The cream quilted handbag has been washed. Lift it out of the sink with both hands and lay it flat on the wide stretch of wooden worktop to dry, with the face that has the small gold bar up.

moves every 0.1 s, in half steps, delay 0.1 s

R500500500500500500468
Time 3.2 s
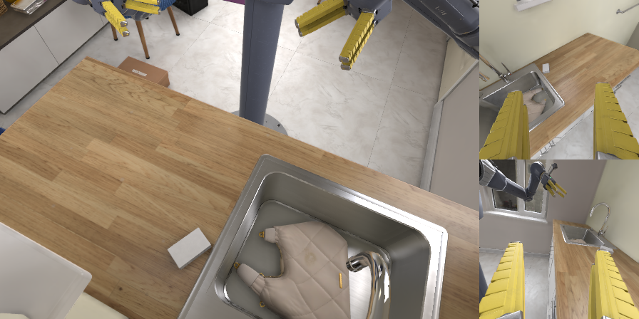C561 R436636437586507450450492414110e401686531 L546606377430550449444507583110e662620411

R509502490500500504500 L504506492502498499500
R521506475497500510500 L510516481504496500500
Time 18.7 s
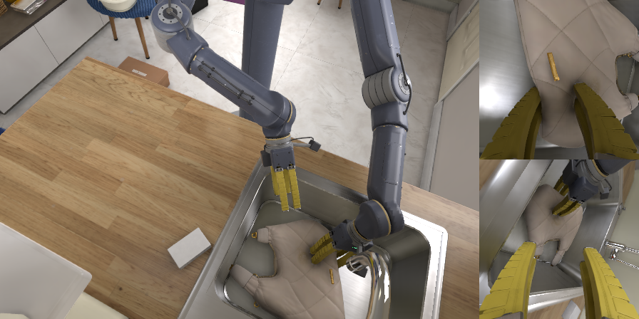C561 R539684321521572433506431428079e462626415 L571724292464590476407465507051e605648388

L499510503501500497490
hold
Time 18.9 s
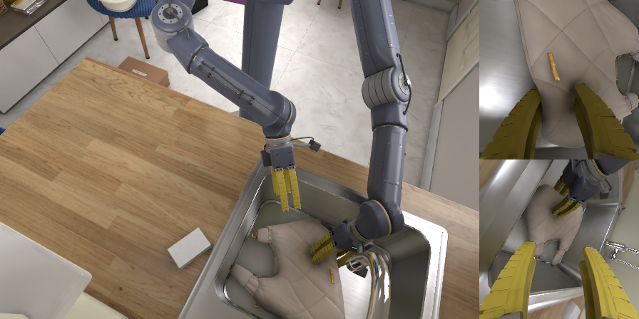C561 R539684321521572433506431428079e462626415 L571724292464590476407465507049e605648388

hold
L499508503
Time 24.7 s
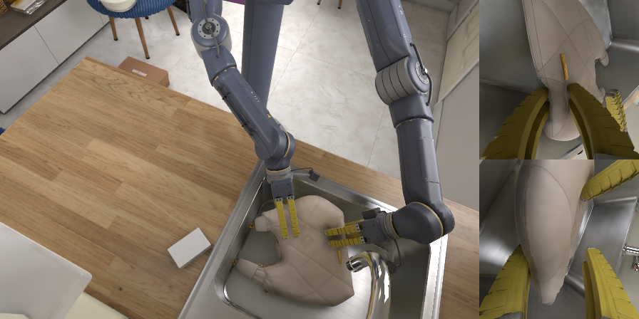C561 R542703309522571433499432427086e485637419 L574703303442581506424449461029e608636383

R501500502500500500460
hold
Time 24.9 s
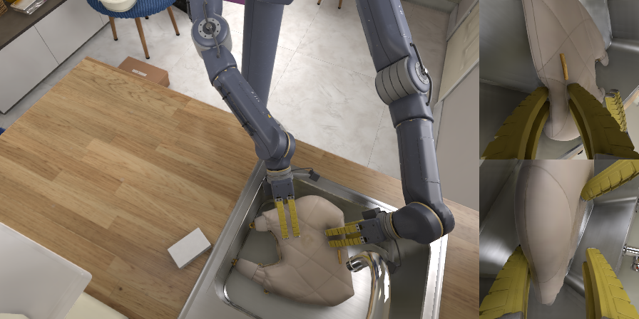C561 R542703309522571433499432427083e486637419 L574703303442581506424449461029e608636384

R500500500500500500460
R499500498500502500460
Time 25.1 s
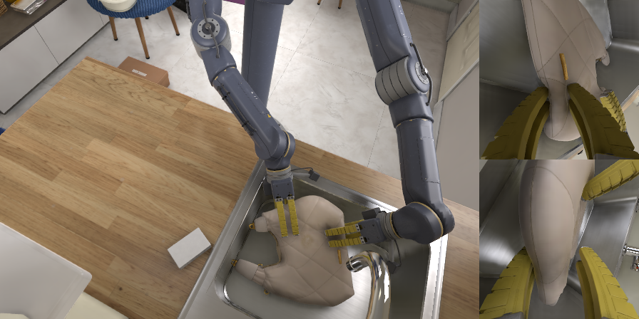C561 R542703309522571433500432427052e485637419 L574703303442581506424449461029e608636383

R500500500500502500460 L500498500498500501500
R502500499500500500490
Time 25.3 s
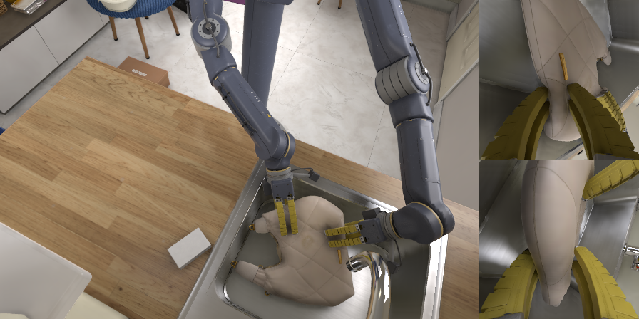C561 R542703309521571433499432427048e486637419 L574703303442581506424449461029e608636383

R500500500500500500490
R500500500500500500490
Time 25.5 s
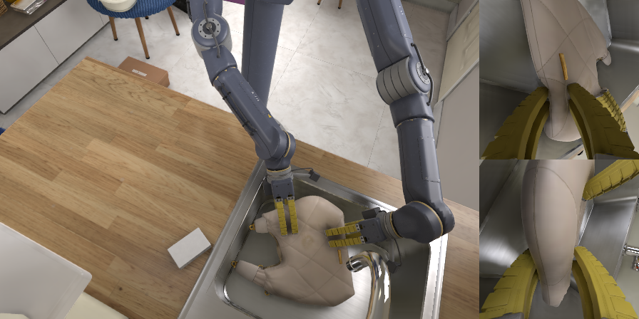C561 R542703309521571433499432427041e486637419 L574703303442581505424448461029e609637384

R500500500500500500490
R500500500500500500490
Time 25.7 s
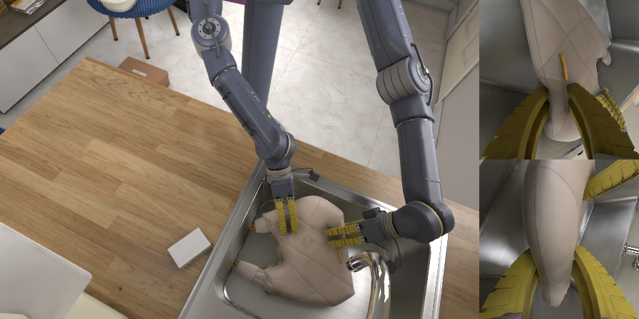C561 R542704309521571433499432427038e486637419 L574703303442581505424448461029e609637384

R500500500500500500490
R500500500500500500490
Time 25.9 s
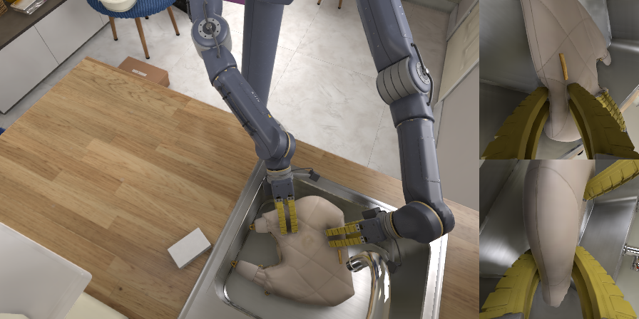C561 R542704309521571433499432427034e486637419 L574703303442581505424448461029e609637384

R500498500500500500490
R500492500500500500490 L500492500
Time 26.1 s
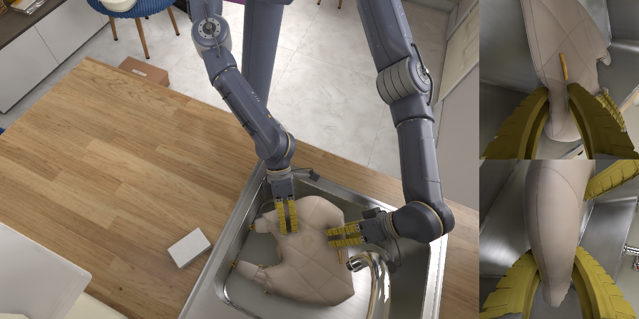C561 R542704309521571433499432427032e486637419 L574703303442581505424448461029e609637384

R499484498498500501490 L500484500498500501500
R501474497498500501490 L502474499494500502500
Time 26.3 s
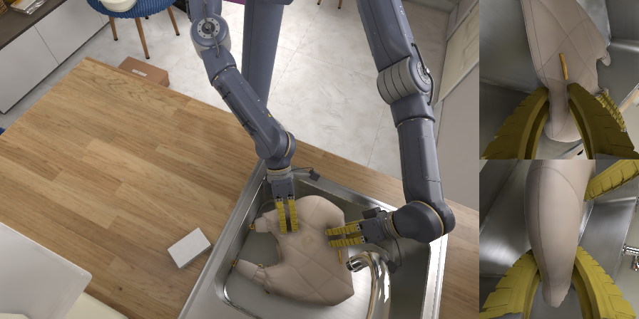C561 R542703309521571433500432427030e485637419 L574702303442581505424448461029e610637384

R501464497496500501490 L502464499490500502500e546516521
R500450496495500504490 L501452497484500502500
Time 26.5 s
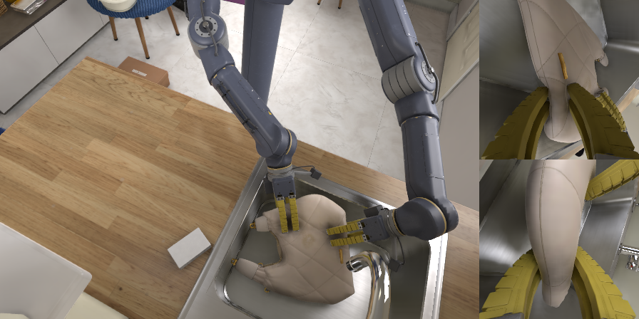C561 R542699309521571433500431428029e484636418 L574699303442581503424447462029e613637385

R500440496493500505490 L501440497478500504500
R502428495491498505500 L503430497472502506500
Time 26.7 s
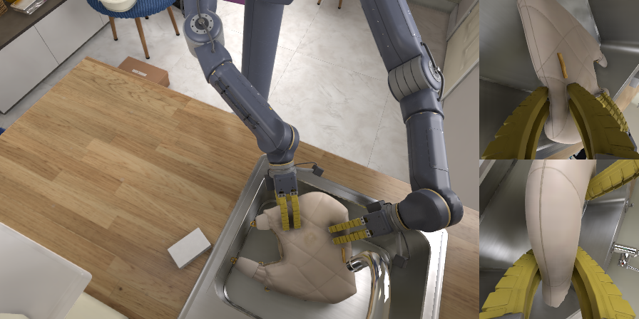C561 R542694309520570431501429429027e481633417 L574693302442582497424445466028e619639388

R501422497489498506500 L502422499470502505500
R500418500489498506500 L501418502472500504500
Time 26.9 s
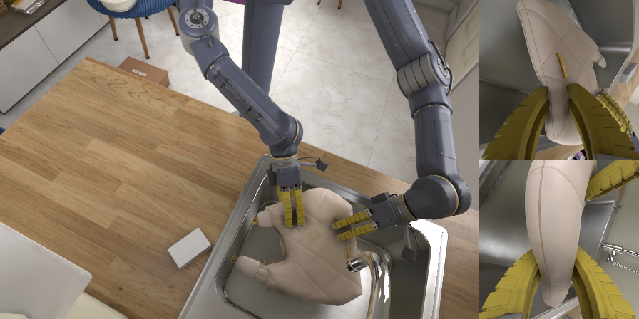C561 R542684308519567428504426433027e476627415 L575683302441580487425440474028e630640394

R501416504491498505500 L502416506474500505500
R500414506493498505500 L504416509478500504500
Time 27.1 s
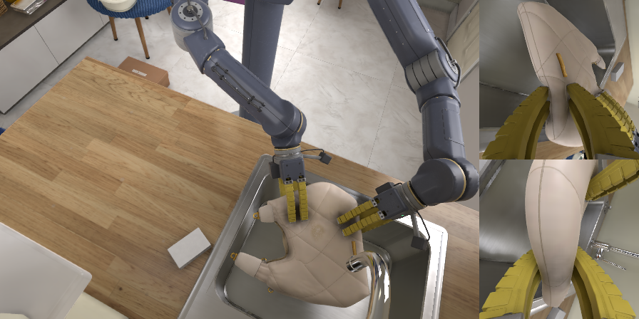C561 R543674309518565426506424435027e472621413 L575674302440577478426437479028e636640397

R501414508495498504500 L503414514482500503500
R500416511494498502500 L502418516486500503500
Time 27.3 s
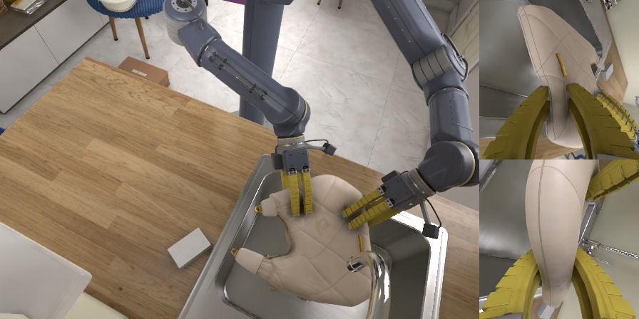C561 R543667310518563425507423437026e471618413 L575667303440576474426435482028e638639398

R500424511496496501500e474460495 L503426514488500502500
R501438508497496503500 L502440512490500502500
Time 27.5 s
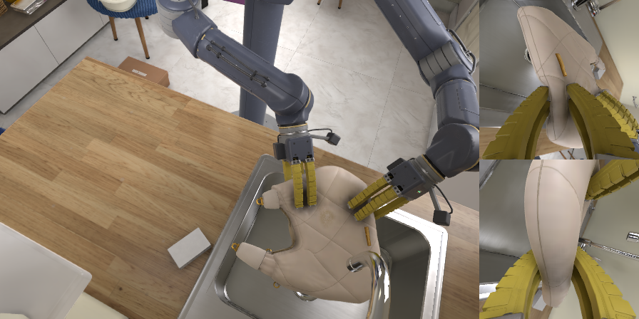C561 R543659311518562424508422438026e468613412 L575659305440574470427434484028e642637400

R500454504 L502454510492502501500e511496507
R501474502 L502476506494502500500e504500505
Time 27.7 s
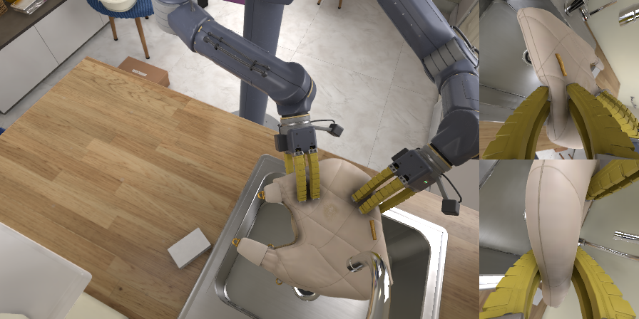C561 R543652312518562423510421439026e465607411 L576651306440573467427433487028e645635401

L501494502
hold
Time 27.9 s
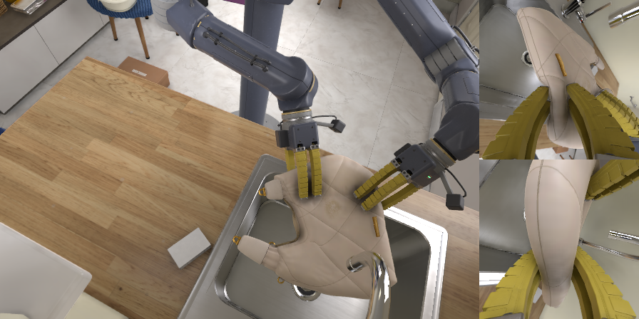C561 R543651312518562423510421439026e465607411 L576651307440572466427433487027e645635401

hold
R498498501
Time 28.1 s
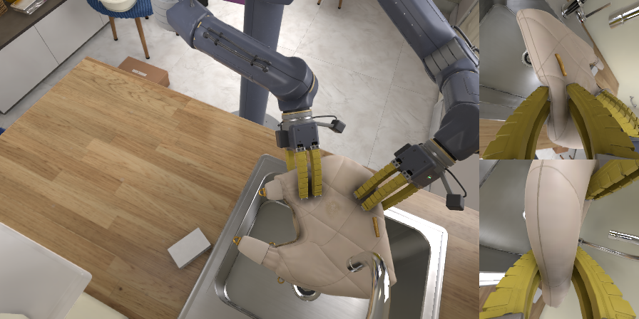C561 R543651312518562423510421439026e465607411 L576651306440572466427433487027e645635401

R496498501 L497498503
R480498510 L482498513
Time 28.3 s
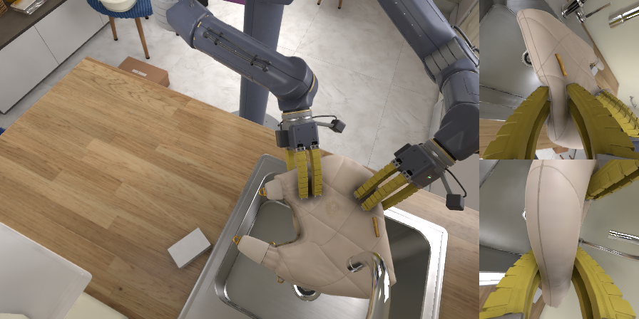C561 R543651312518562423510421439026e465607411 L576651307440572466427433487027e645635401

R462500523500498500500 L462500525498500501500
R440500533 L441500537
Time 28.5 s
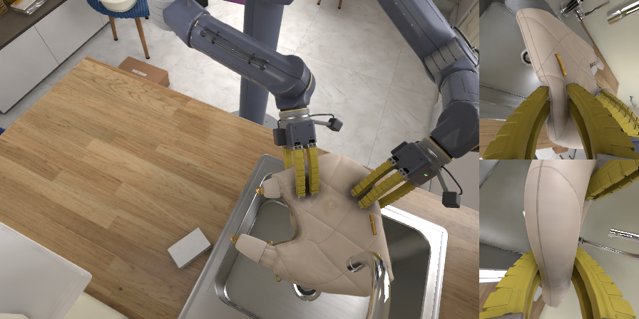C561 R541650314518561423511421439026e463606411 L573651308440572466427433487027e645635401

R425500539500496500500 L429500544500498500500
R413502541 L415500547
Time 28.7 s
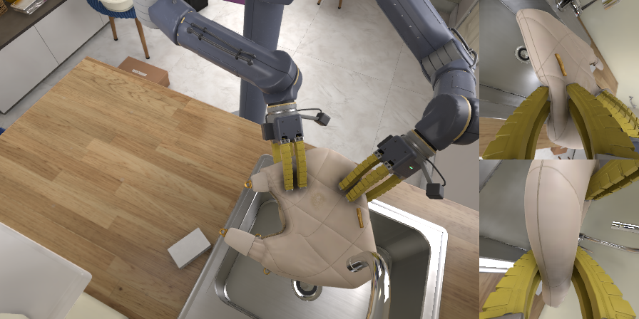C561 R534650317519561423511421440026e455606412 L566651312440572465427433486027e645637402

R403502543502496499500 L405500548498500501500
R398502540 L402502545498500501500
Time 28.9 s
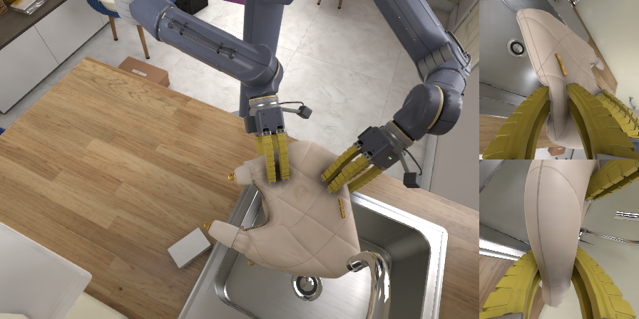C561 R524651322520561423512421440026e443606414 L556651317441572465427433485027e643639401

R395504539502498499500 L398502542
R396504537502498499500 L398500540500500500500e442524477
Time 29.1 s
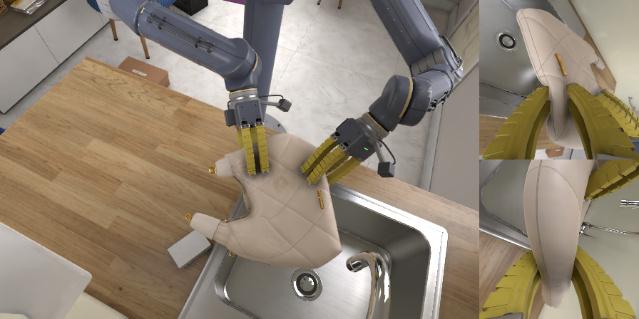C561 R513651326521561423512421440026e432605417 L546651322441572464428433484027e639641400

R396504537 L398500542
R396502537502496499500 L400502542498500501500
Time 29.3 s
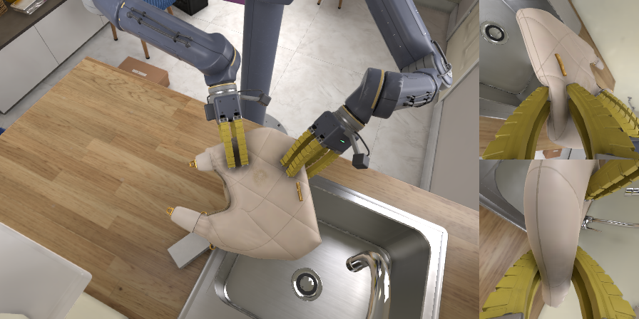C561 R502651330521561424513421440026e420605422 L534651326441572464428433483027e632644397

R396504537 L400502542498500501500
R396504537500498500500 L398502542500500500500
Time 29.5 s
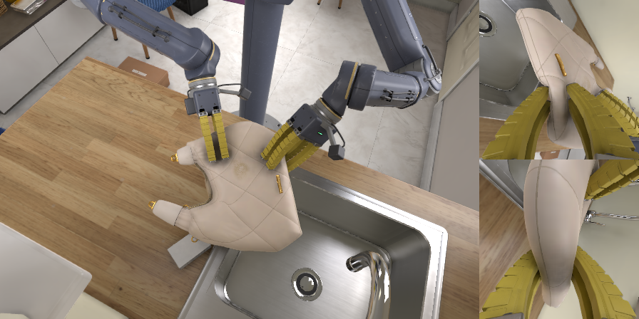C561 R491651334522561424514421440026e410605427 L524652331442572463428433483027e626646394

R397502539500498500500 L400500542498500501500
R396502537 L398502542498500501500
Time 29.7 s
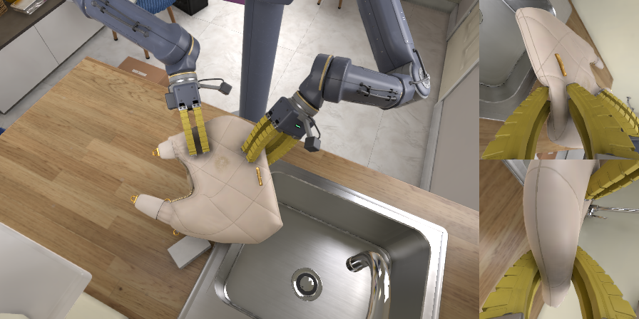C561 R480652338523561424514421440026e401606434 L512652335442572463428433482027e618647392

R396502537502496499500 L398500540498498501500e425496477
R396502537 L398502540e435472469
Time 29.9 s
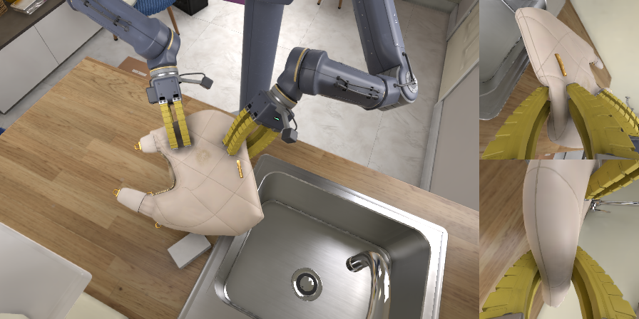C561 R468652342523561424515421440026e392606441 L501652340442572462428433482027e610648389

R397502539500498500500 L400500542500500500500e435462469
R399502538500498500500 L400502542500500500500e433458470
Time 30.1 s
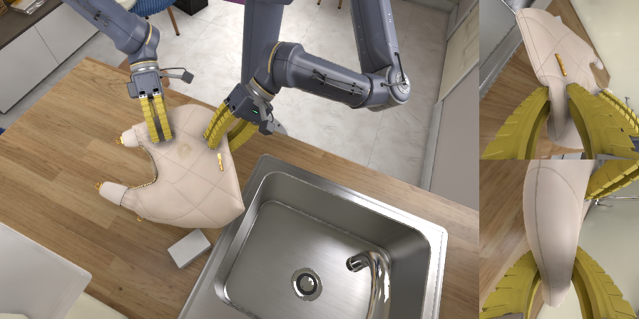C561 R457652346524561425515421440026e384605449 L490652344443572461429433481027e602646386

R396504537500496500500 L400502540e429452471
R398506536 L402504541498500501500e427452476
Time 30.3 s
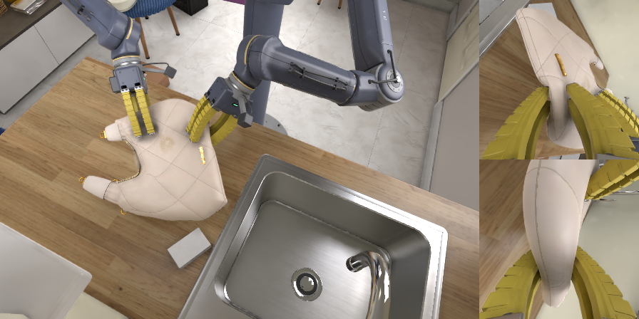C561 R446652350525561425516421441026e378605458 L479653348443572461429433480027e595641383

R402508535 L406508540e426450479
R408518534502498499500 L412518537e427460487
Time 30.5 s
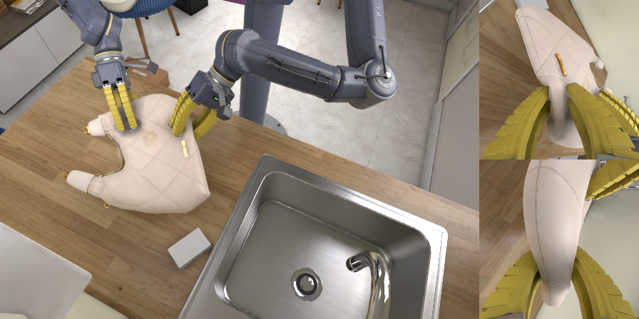C561 R433654355526561425517421441026e370603470 L466654354444572460429433479027e582634379

R416528532 L419528535500502500500e431468492
R427540527 L430540530e438486500
